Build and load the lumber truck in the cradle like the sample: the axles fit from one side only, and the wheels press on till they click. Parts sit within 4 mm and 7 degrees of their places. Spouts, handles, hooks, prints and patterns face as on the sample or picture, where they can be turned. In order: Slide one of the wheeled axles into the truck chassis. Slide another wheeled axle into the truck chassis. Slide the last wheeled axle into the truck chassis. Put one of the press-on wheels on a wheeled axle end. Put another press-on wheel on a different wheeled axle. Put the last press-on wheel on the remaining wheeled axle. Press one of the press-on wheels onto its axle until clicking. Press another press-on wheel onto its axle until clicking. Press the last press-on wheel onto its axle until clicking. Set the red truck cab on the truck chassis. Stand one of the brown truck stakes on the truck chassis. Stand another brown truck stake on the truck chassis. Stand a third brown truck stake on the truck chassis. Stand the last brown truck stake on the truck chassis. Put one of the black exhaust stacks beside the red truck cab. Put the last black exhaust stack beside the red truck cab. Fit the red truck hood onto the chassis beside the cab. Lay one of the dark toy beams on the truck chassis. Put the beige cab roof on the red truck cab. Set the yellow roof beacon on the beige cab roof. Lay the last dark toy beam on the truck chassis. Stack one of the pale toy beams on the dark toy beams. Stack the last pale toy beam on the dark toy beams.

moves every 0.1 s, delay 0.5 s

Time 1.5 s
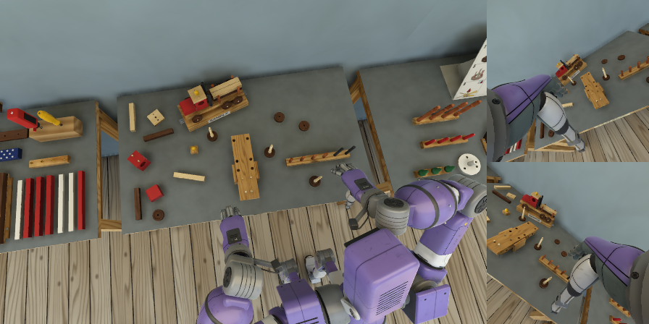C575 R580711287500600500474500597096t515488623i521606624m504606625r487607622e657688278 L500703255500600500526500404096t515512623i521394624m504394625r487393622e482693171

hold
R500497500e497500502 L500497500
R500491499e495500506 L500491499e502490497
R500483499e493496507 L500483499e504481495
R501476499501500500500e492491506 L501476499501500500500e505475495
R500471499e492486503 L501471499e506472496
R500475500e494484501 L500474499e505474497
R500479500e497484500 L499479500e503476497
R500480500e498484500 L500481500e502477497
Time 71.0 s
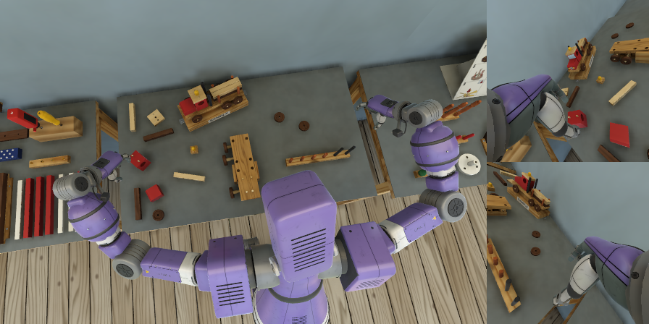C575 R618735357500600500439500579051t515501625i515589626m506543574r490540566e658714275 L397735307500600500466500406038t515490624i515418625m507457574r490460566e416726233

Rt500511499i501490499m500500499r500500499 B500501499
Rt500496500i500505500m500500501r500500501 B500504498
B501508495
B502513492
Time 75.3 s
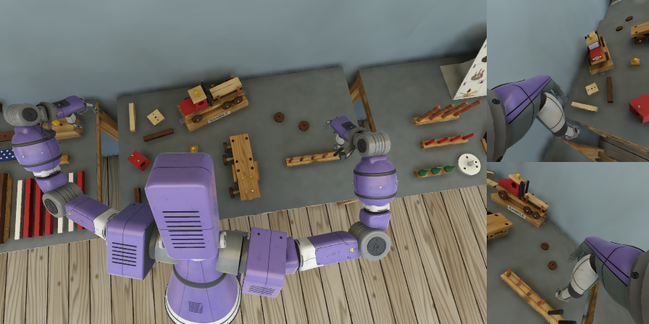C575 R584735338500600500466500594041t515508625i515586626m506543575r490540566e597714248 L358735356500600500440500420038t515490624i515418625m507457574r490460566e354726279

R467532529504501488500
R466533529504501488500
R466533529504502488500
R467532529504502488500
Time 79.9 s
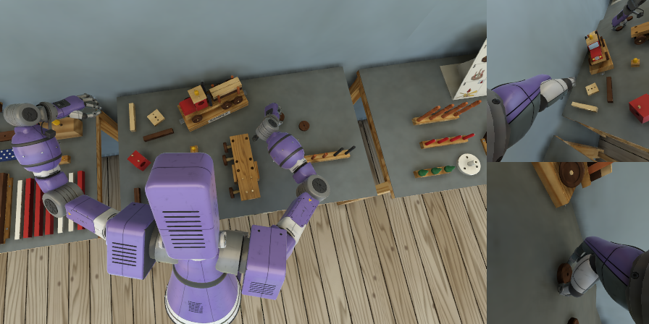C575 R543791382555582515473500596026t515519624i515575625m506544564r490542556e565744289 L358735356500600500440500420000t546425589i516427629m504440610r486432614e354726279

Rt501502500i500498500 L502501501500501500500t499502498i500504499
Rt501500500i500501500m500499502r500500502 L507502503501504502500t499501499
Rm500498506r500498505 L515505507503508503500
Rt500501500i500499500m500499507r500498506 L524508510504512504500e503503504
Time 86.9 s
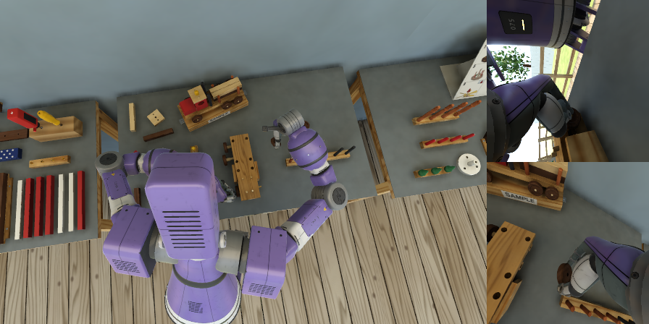C575 R536764339488586451502550587027t515519624i515575625m506545563r490543556e580734280 L492782293570571512482500598000t521456580i517452625m506456575r490460566e384740310

R496517460484513518500
R495520462484512517500
R493524466486511515500
R492526476490508510500
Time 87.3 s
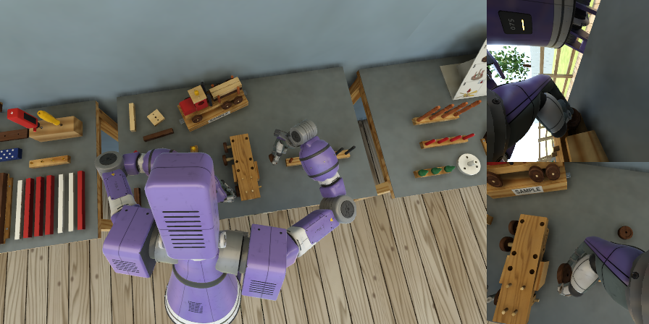C575 R533770320455562436501572569027t515519624i515575625m506545563r490543556e586738267 L492782293570571513482500598000t521456580i517452625m506456575r490460566e384739310

R493524488
R495517497499500501500
R497509500
hold
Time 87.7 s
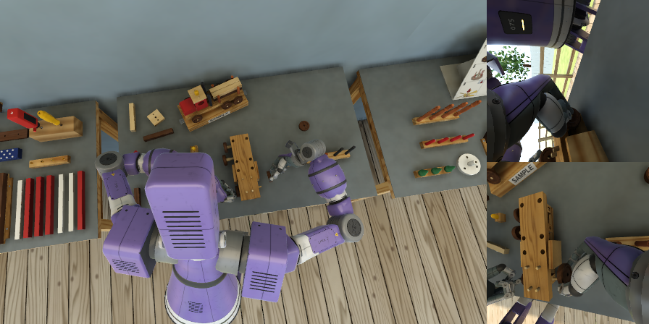C575 R530776306434537435494584554027t515519624i515575625m506545563r490543556e591740251 L492782293570571513482500598000t521456580i517452625m506456575r490460566e384739310

hold
hold
hold
hold
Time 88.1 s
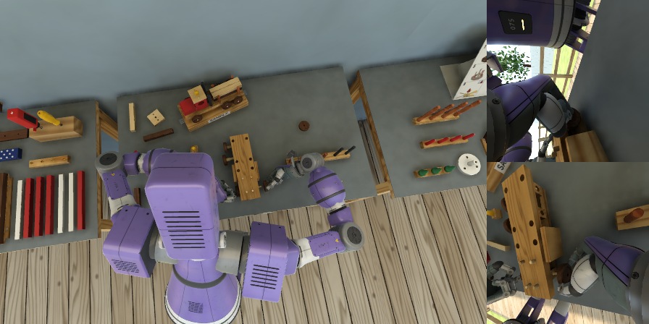C575 R528784301428528436491587549027t515519624i515575625m506545563r490543556e590742249 L492782293570571513482500598000t521456580i517452625m506456575r490460566e384739310

hold
R499499500
R497499499
R496499499500500501500
R495499499
R495499499
R495500499
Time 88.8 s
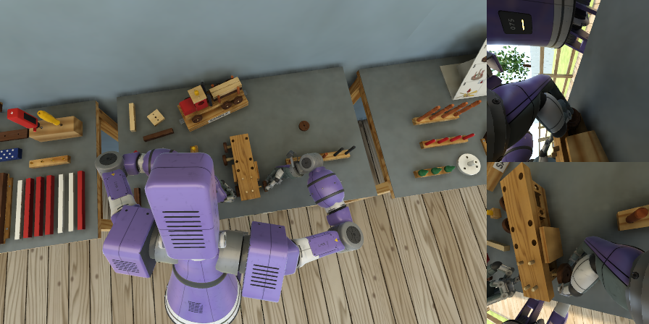C575 R527784301429529436491587549027t515519624i515575625m506545563r490543556e590742249 L492782293570571513482500598000t521456580i517452625m506456575r490460566e384739310

R494500499
R494500499
R495500499
R495500499
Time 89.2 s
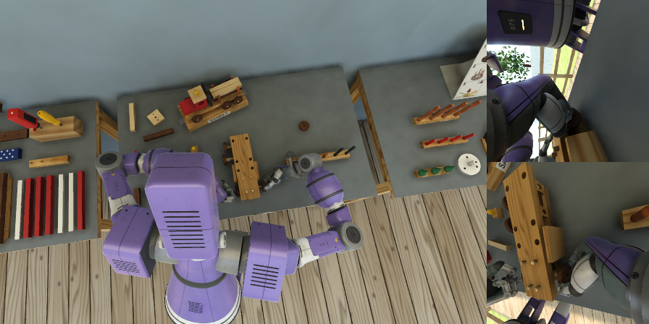C575 R525783301428528436490586549027t515519624i515575625m506545563r490543556e590742249 L492782293570571513482500598000t521456580i517452625m506456575r490460566e384739310

R496500499
hold
R499500500
hold
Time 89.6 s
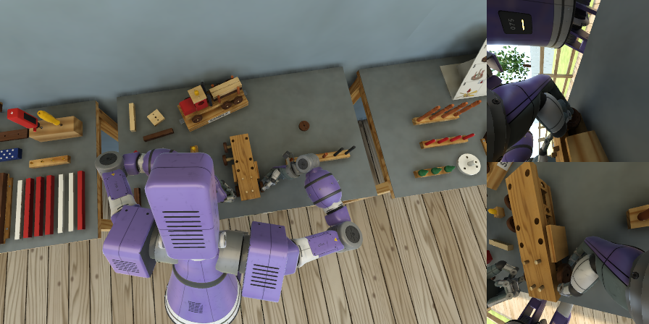C575 R523783300428528436490587549027t515519624i515575625m506545563r490543556e589743249 L492782293570571513482500598000t521456580i517452625m506456575r490460566e384739310

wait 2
Rt500508499i501492499 L494494499
R500499501t500499500i500499500 L487486498
Ri500501500 L481478497
R500499501t500499500i500502500 L480474496
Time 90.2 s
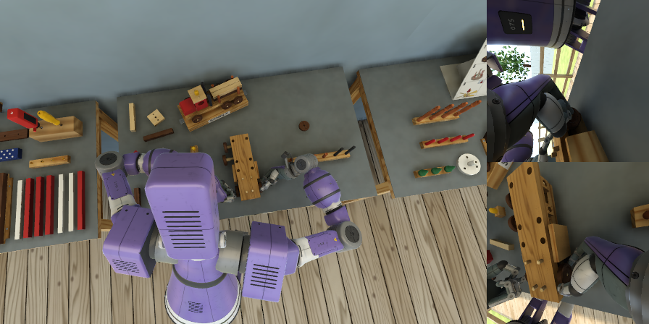C575 R522783300428528436490587549027t515519624i515575625m506545563r490543556e589743249 L492782293570571513482500598000t521456580i517452625m506456575r490460566e384739310

Rt500499500i500502500 L487476497
Rt500497500i500502500 L495481499
Rt500492500i500507500m500499504r500499504 L499489500
R501499501t500492500i500508500m500500506r500498506
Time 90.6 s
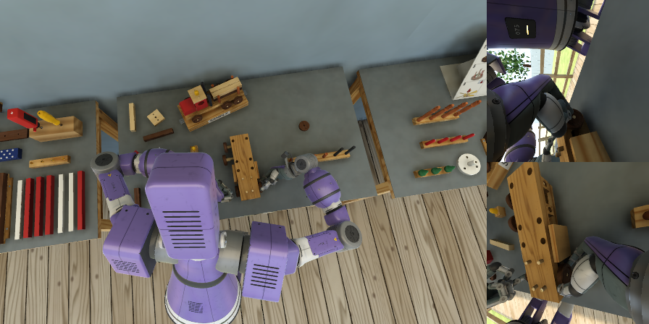C575 R522783301428528436490586549029t515517624i515576625m506545563r490543556e589743250 L488777292570571513482500598000t521456580i517452625m506456575r490460566e380736308

R506493504m500500506r500498507
R511487509i500502500m500500506r500499505
R515483512m500499505r500500504
R517480515501500499500r500500502
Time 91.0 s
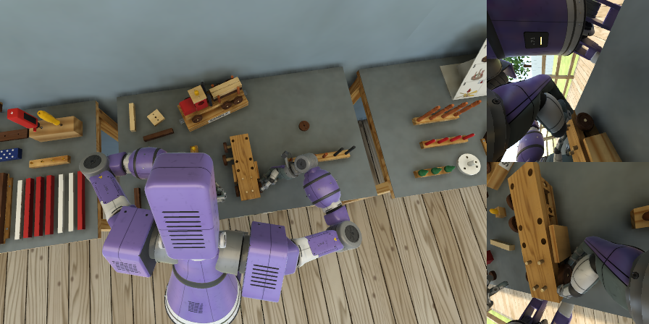C575 R522783301428528436490587549037t515512624i515582626m506544565r490542558e589743250 L484769291570571513482500598000t521456580i517452625m506456575r490460566e376732307

R520474521503498495500
R521470527506495491500m500500501
R519470532510492485500
R517472533513491481500
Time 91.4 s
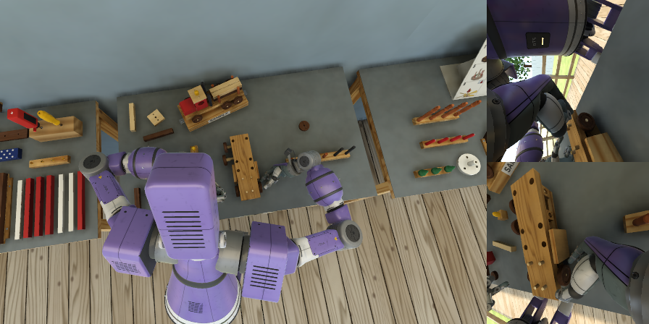C575 R526779304428528436490587549042t515508624i515586625m506544572r490540565e589742251 L484769291570571513482500598000t521456580i517452625m506456575r490460566e376732307

R516472534515490479500e494480534
R515473533514489480500e496471530
R515474533514489479500e496469527
R516477532514490479500e495471523
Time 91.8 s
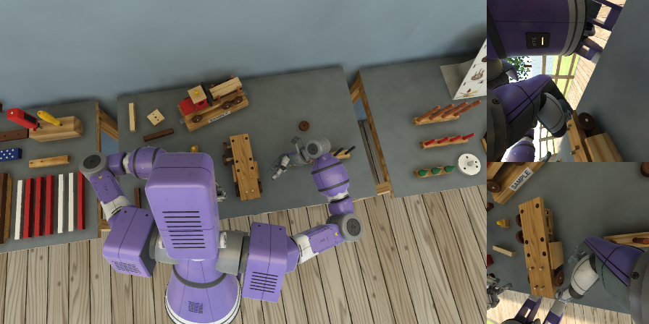C575 R536766316440546435499581558042t515508624i515586625m506543574r490540566e588738261 L484769291570571513482500598000t521456580i517452625m506456575r490460566e376732307

R515485532515490479500e495476518
R516492533515489479500e493482517
R515504532514489479500e493493512
R515514532515490479500e494499509
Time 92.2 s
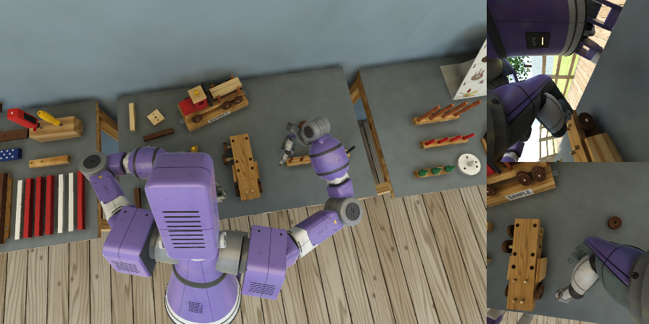C575 R542757329463571439510568573042t515508624i515586625m506543574r490540566e586727274 L484769292570571513482500598000t521456580i517452625m506456575r490460566e376732307

R514525531515490480500
R514532530515489480500
R515536531515489479500
R515538531515489479500
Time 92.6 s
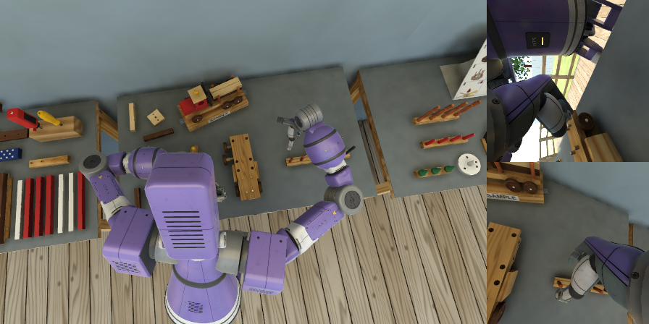C575 R550754343496588453515547587042t515508624i515586625m506543574r490540566e583720281 L484769291570571513482500598000t521456580i517452625m506456575r490460566e376732307

R515537529514490480500
R513534527513490482500
R510528521511492486500
R507521514508494490500
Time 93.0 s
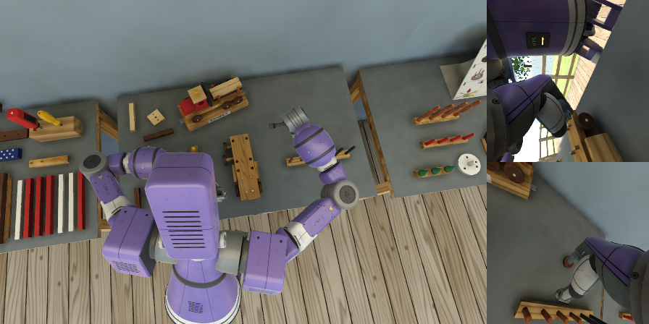C575 R558766357529592474512523597042t515508624i515586625m506543574r490540566e581723283 L484769291570571513482500598000t521456580i517452625m506456575r490460566e376732307

R503511507504497495500
R501505502
hold
hold
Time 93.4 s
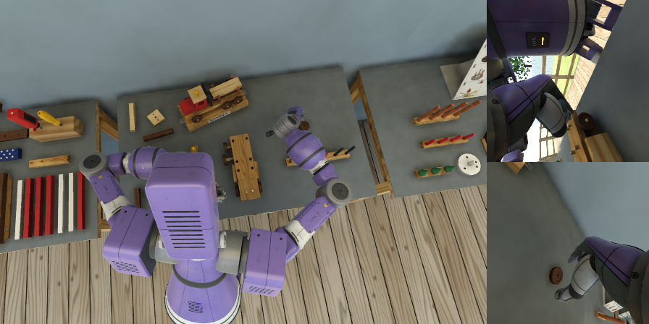C575 R564778369554584496502504600042t515508624i515586625m506543574r490540566e578730284 L484769292570571513482500598000t521456580i517452625m506456575r490460566e376732307

hold
hold
hold
R505507500
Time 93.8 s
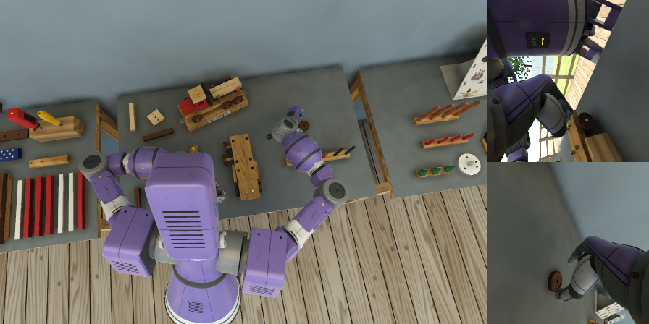C575 R565781371557582500499500600042t515508624i515586625m506543574r490540566e578732284 L484769292570571513482500598000t521456580i517452625m506456575r490460566e376732307

R509514499
R512518499
R511517500
R510514500
R508511500
R505507500
hold
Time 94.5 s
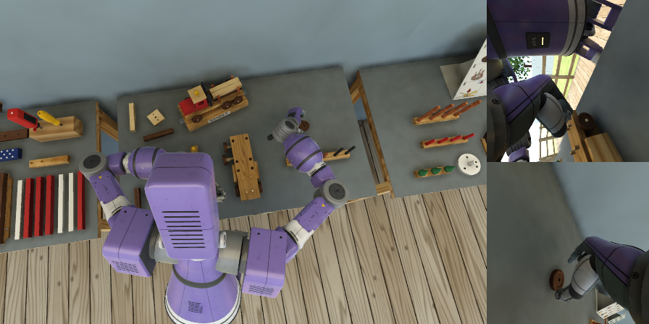C575 R567785371557582500500500600042t515508624i515586625m506543574r490540566e578733282 L484769291570571513482500598000t521456580i517452625m506456575r490460566e376732307

hold
hold
Rt500505500i500496500
hold
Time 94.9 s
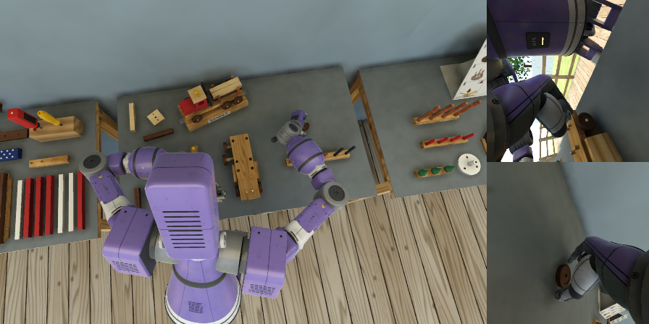C575 R572790371557582500500500600042t515508624i515586625m506543574r490540566e578735281 L484769291570571513482500598000t521456580i517452625m506456575r490460566e376732307

Ri500496500
Rt501504500i501495500
hold
Rt500503500i500495500
Rt500504500i500495500
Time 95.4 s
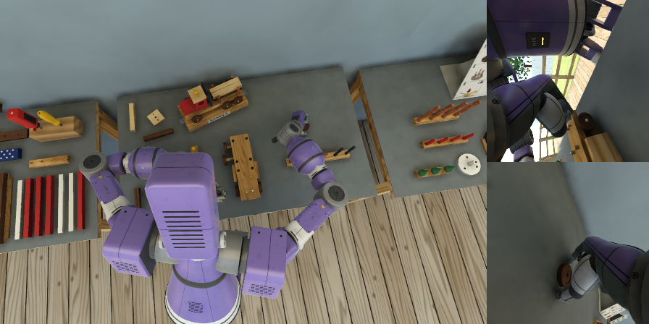C575 R571791371557582500499500600037t514512624i515582625m506543574r490540566e578735281 L484769291570571513482500598000t521456580i517452625m506456575r490460566e376732307

Ri500495500
Rt500504500i500495500
Rt501500500i501498500
Rt501506499i501493499m500500499
Rt501512498i501488498m500500497r500500497
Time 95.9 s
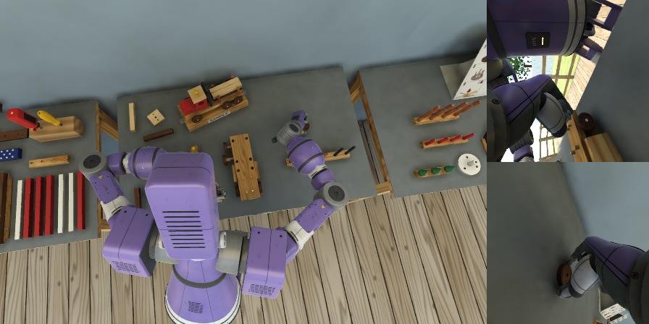C575 R571791371557582500499500600030t514515624i515577626m506543574r490540566e578735281 L484769291570571513482500598000t521456580i517452625m506456575r490460566e376732307

Rt501515498i501485497
Rm500500497r500500497
R500493500t501515498i502484497m500500497r500500497 L499502506501500501500
R501481500m500500497 L496506517503500501500
R497474498498502504500m500500497r500500497 L493510528506500501500e497496499
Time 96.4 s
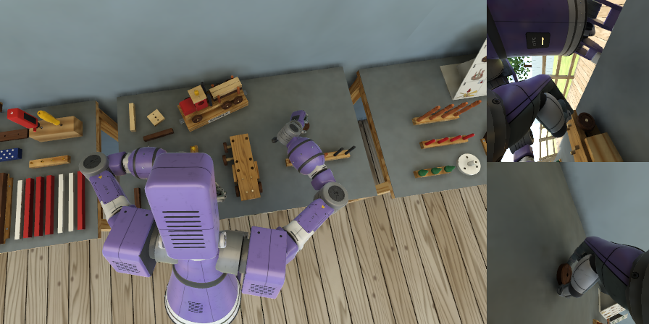C575 R571791371557582500499500600028t515517624i515575625m506543574r490540565e578735281 L484769291570571513482500598000t521456580i517452625m506456575r490460566e376732307

R490476492495504511500 L491514537508500501500e497495499
R483486488491505517500i502485497m500500497r500501497 L490516541509500502500
R480493486489507521500 L490518544510500502500
R478500485488508522500m500500497r500501498 L491516541509500502500
